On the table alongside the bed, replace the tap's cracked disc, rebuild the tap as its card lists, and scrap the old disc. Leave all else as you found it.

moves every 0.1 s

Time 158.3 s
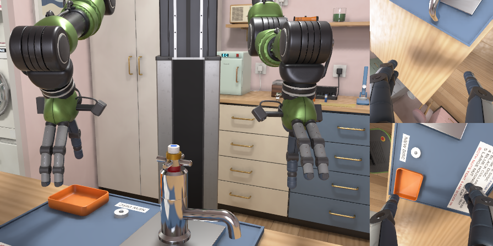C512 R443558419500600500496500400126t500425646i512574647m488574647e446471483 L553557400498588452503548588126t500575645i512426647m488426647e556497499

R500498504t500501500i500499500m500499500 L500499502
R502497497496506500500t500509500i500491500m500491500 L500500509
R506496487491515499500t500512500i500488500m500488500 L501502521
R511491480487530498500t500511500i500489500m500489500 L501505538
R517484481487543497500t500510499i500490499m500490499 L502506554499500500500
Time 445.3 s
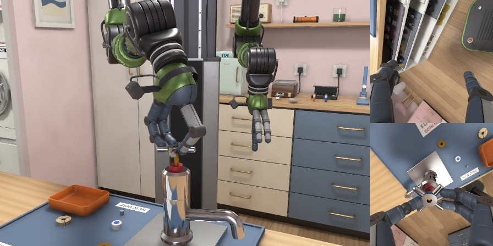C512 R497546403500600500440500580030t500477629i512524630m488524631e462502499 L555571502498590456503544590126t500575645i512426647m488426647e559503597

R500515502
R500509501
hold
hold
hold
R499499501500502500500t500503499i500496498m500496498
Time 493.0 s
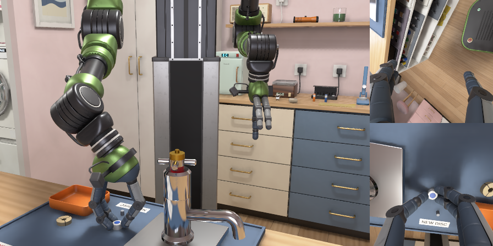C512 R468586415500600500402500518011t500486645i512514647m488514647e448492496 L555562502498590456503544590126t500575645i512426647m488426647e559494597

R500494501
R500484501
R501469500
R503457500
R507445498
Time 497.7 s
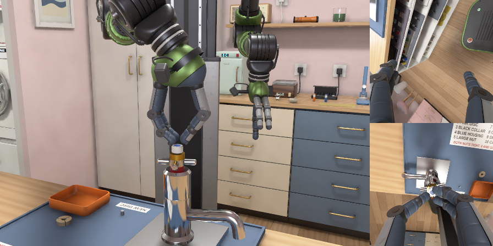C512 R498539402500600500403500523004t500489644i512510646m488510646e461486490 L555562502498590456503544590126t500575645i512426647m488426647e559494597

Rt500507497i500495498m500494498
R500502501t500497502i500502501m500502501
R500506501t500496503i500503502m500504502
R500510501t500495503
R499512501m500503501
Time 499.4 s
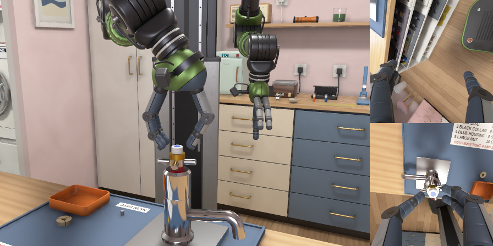C512 R498540401500600500403500523033t500478646i512528648m488528648e461486490 L555562502498590456503544590126t500575645i512426647m488426647e559494597

R499501503i500493499m500493499
R500505502
R500508501
Rm500498500
hold
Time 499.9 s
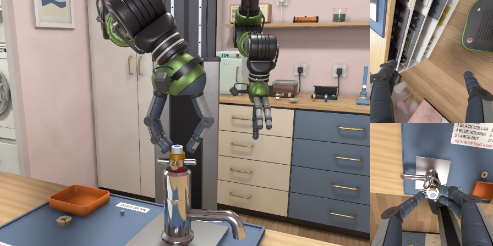C512 R498542402500600500403500523027t500478646i512522647m488522647e461486490 L555562502498590456503544590126t500575645i512426647m488426647e559494597

hold
hold
hold
hold
R500500501t500505500i500495500m500495500
Rt500506500i500494500
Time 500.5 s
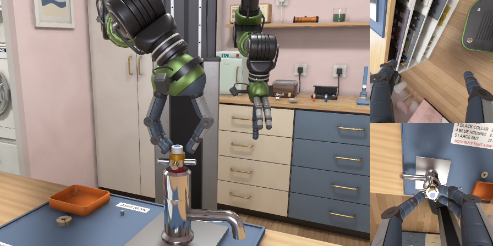C512 R498542402500600500403500523025t500479646i512521647m488520647e461486490 L555562502498590456503544590126t500575645i512426647m488426647e559494597

Ri500494500m500494500
Rt500506500i500494500m500494500
Rt500506500i500494500m500494500
Rt500506500i500498500m500497500
Rt500503498i500497498m500497498
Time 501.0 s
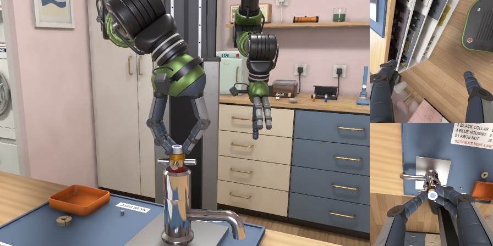C512 R498542402500600500403500523012t500486647i512515648m488514648e461486490 L555562502498590456503544590126t500575645i512426647m488426647e559494597

Rt500506496i500494497m500495497
Rt500509495i500491496m500492496
Rm500492497
Rt500508497
R500497501i500492497
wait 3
Rt500498501i500501501m500502501
Rt500480506i500516504m500520506
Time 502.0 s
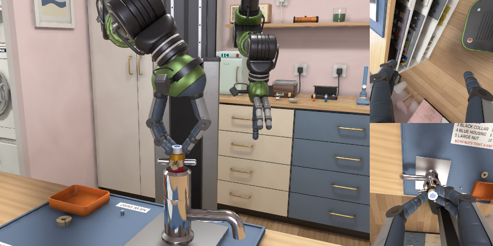C512 R498543402500600500403500523012t500486645i512515647m488515647e461486490 L555562502498590456503544590126t500575645i512426647m488426647e559494597

Rt500457505i500542504m500538505
Rt500450501i500545501m500551499
Rt500460496i500541496m500541495
R499499501t500477494i500526494m500526494
Rt500488496
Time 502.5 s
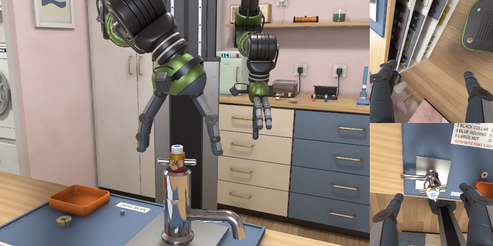C512 R498542402500600500403500523121t500431648i512568649m488569648e461486490 L555562502498590456503544590126t500575645i512426647m488426647e559494597

hold
R499498502t500503499i500497499m500498499
R495489503500501500500t500512500i500488500m500489500
R487481505i500488500m500489500
R468482511499503499500t500511500i500489500m500489500
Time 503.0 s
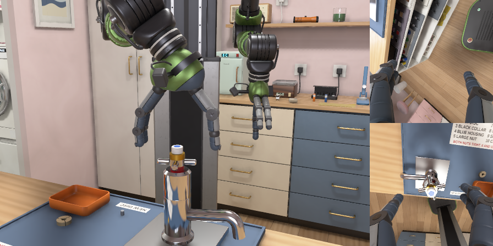C512 R497539402500600500403500524111t500436646i512563647m488564647e460487491 L555562502498590456503544590126t500575645i512426647m488426647e559494597

R448489517499505499500t500511500i500489500m500490500
R431498522499507499500t500511500i500489500m500490500
R424501524500507498500t500511500i500489500m500489500
R421505525500507498500t500511498i500489497m500490499
R422510525500507499500t500511494i500488493m500489496
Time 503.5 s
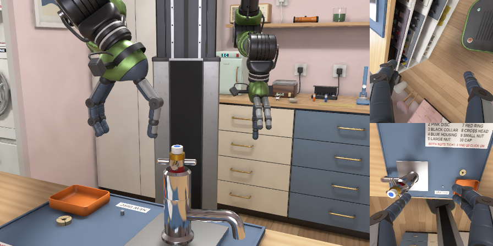C512 R471537410502600499405502532079t500452646i512547646m488549647e449496502 L555562502498590456503544590126t500575645i512426647m488426647e559494597

R426520524500507499500t500512488i500487487m500489490
R432531523500507499500t500513486i500488487m500486485
R444544519500507499500t500511490i500489491m500489488
R457553515500506500500t500509494i500497496m500490493
R470558510t500503498i500498499m500497498
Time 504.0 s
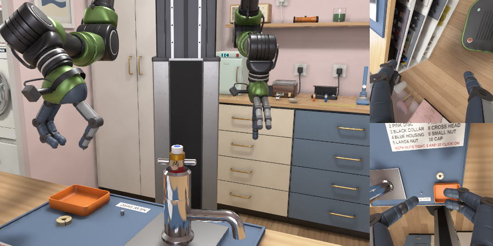C512 R446549418504600498409504540044t500469631i512529632m488531632e440501512 L555562502498590456503544590126t500575645i512426647m488426647e559494597

R480558507t500503499i500497499m500496499
R488557505t500503499i500497499m500499499
R492555504t500502500m500498500
R496548503499500500500i500499500m500499500
R498538502
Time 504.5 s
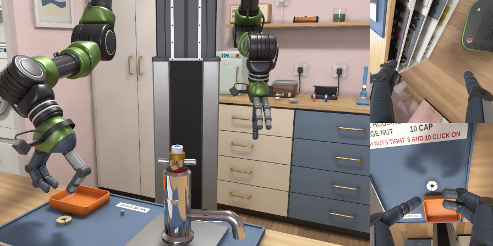C512 R439573420504600499410504542036t500473629i512527630m488527631e438500511 L555562502498590456503544590126t500575645i512426647m488426647e559494597

R499523501
hold
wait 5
R501499501
hold
hold
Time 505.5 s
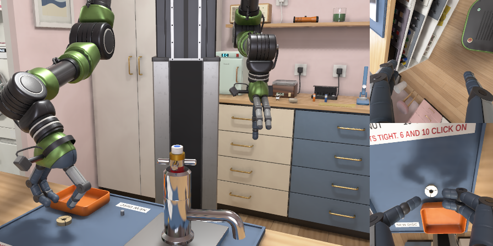C512 R439581420504600498410504543036t500473630i512526631m488526631e438500510 L555562502498590456503544590126t500575645i512426647m488426647e559494597

R502511501
R503522502
R503528502
R501524501
R501515501
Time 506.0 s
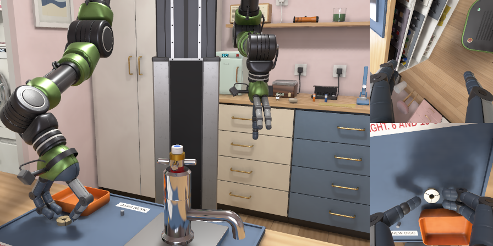C512 R439589421504600498410504542036t500473630i512526631m488526631e437498506 L555562502498590456503544590126t500575645i512426647m488426647e559494597

R500507501
hold
hold
hold
hold
Rt500505500i500495501m500495501
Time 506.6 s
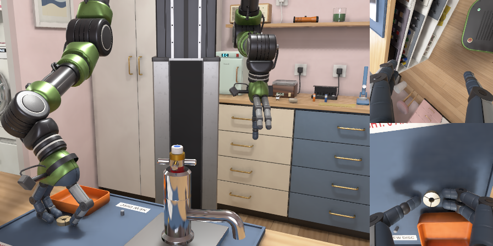C512 R439590421504600498410504542036t500473630i512526630m488526630e437497505 L555562502498590456503544590126t500575645i512426647m488426647e559494597

hold
Rt500505500i500495500m500495500
Rt500505500i500495500m500495500
Rt500505500i500495500m500495500
Rt500505500i500495500m500495500
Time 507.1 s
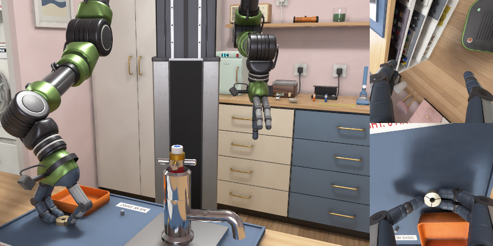C512 R439590420504600498410504542024t500479630i512520631m488520631e437497505 L555562502498590456503544590126t500575645i512426647m488426647e559494597

Rt500500499i500495500m500501500
Rt500502499i500499499m500498499
Rt500504497i500498498m500497498
Rt500505498
Rm500498499
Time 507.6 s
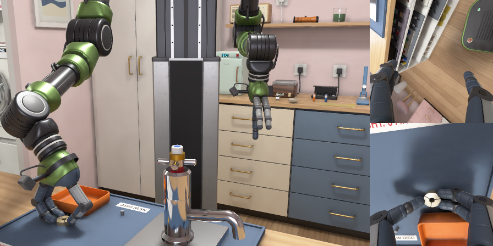C512 R439590420504600498410504542022t500480629i512519630m488520630e437497505 L555562502498590456503544590126t500575645i512426647m488426647e559494597

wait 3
R500499501
R501498500
R501495500
R501492500
R500487501
R501482503
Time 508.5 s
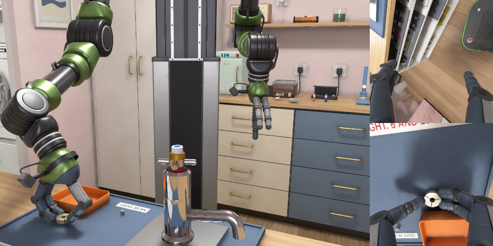C512 R440588420504600498410504543022t500481629i512519630m488520630e437498506 L555562502498590456503544590126t500575645i512426647m488426647e559494597

R502473508500497500500
R504468516500493500500
R507471527500482500500
R509479536500472500500
R511489541501465500500
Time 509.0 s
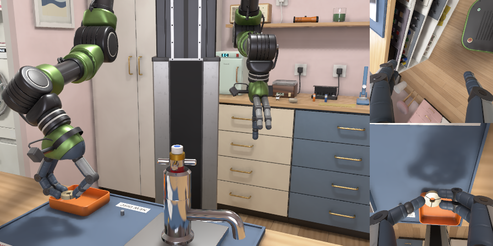C512 R441578427504600498404504527022t500481629i512519630m488520630e439502516 L555562502498590456503544590126t500575645i512426647m488426647e559494597

R512495542501465500500
R511499536501470500500
R509500528501478500500
R505500517500487499500
hold
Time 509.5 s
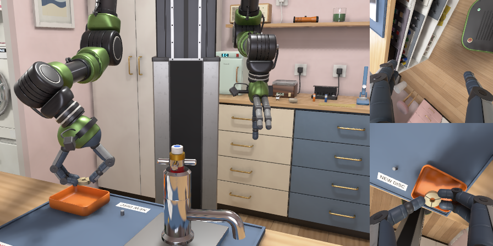C512 R445577440504600500401504490022t500481629i512519630m488520630e441505522 L555562502498590456503544590126t500575645i512426647m488426647e559494597

R500499503500498500500
R500499501
hold
hold
R499513502
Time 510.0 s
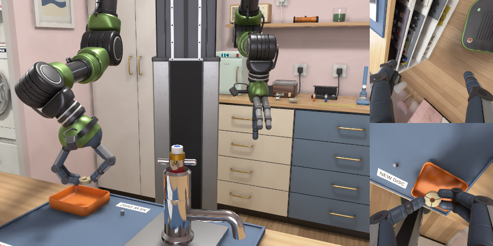C512 R446577442504600500401504486022t500481629i512519630m488520630e441505522 L555562502498590456503544590126t500575645i512426647m488426647e559494597

R498525503
R498532504
R499529502
R500519502
hold
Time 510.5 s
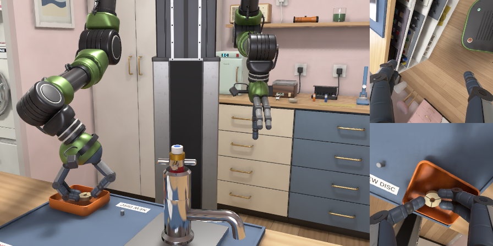C512 R445587442504600501401504487022t500481629i512519630m488520630e441504520 L555562502498590456503544590126t500575645i512426647m488426647e559494597

R500502501500500500500
hold
hold
hold
R500499501500501500500t500501500i500498500m500498500
R501499501500502500500t500501500i500499500m500499500
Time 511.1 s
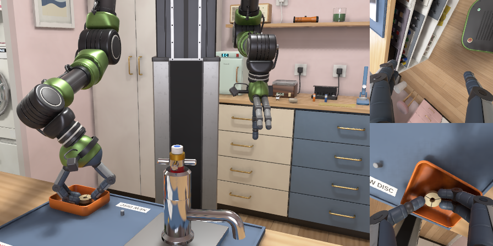C512 R445588442504600501401504487023t500480629i512519631m488520631e441504519 L555562502498590456503544590126t500575645i512426647m488426647e559494597

R501499501500503500500t500498500i500502500m500502500
R500499501500504500500t500497500i500503500m500503500
R500498501500504500500i500504500m500503500
R500495501t500497500
R500487501500502500500
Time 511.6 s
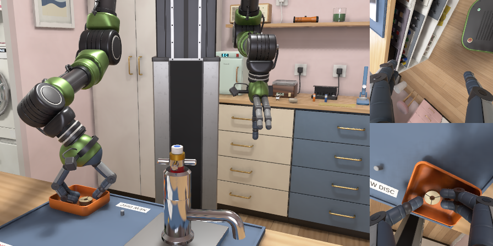C512 R445587442504600501400504492030t500477630i512523631m488523631e441504520 L555562502498590456503544590126t500575645i512426647m488426647e559494597

R500479501
R500474501t500499500
R500475502
R500482501
R500490501
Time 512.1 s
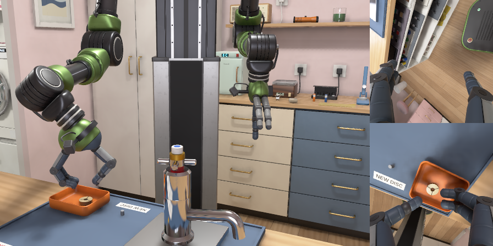C512 R445578442504600501400504492031t500475630i512524631m488524631e441505523 L555562502498590456503544590126t500575645i512426647m488426647e559494597

hold
hold
hold
R500486503t500492500i500508500m500508500
R501472507t500483511i500517511m500517511
R501457518499498501500t500477516i500524516m500524516
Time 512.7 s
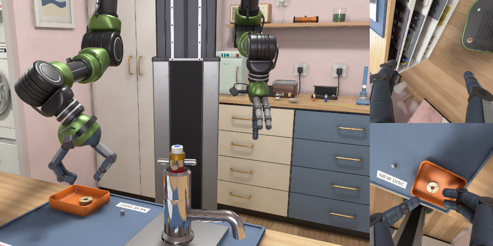C512 R445575443504600501400504492045t500468632i512531634m488530634e441505525 L555562502498590456503544590126t500575645i512426647m488426647e559494597

R501451529499496503500t500476513i500526513m500526513
R501455534499495504500t500484506i500518506m500518506
R501466532500495503500t500489501i500510501m500510501
R500480522t500494500
hold
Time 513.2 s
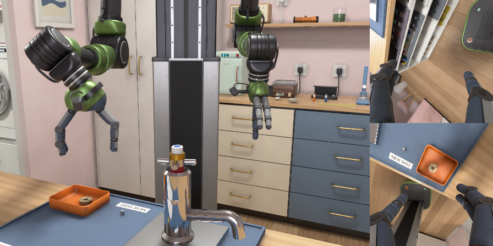C512 R445558454500600499401500487098t500442645i512557647m488557647e444508536 L555562503498590456503544590126t500575645i512426647m488426647e559494597

hold
hold
hold
hold
hold
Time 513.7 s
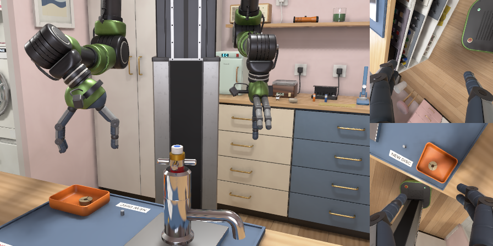C512 R445558455500600500401500486099t500441645i512558646m488558646e444508537 L555562502498590456503544590126t500575645i512426647m488426647e559494597

hold
hold
hold
hold
hold
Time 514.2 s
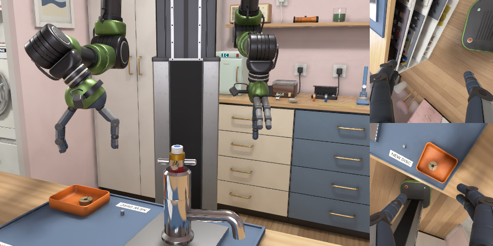C512 R445558455500600500401500486099t500441645i512558646m488558646e444508537 L555562502498590456503544590126t500575645i512426647m488426647e559494597

hold
hold
hold
hold
hold
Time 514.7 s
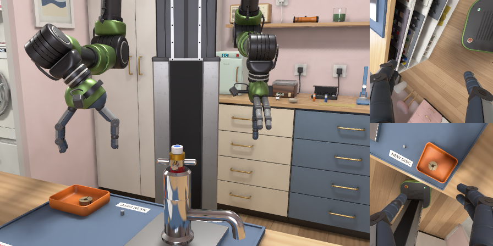C512 R445558455500600500401500486099t500441645i512558646m488558646e444508537 L555562502498590456503544590126t500575645i512426647m488426647e559494597

done
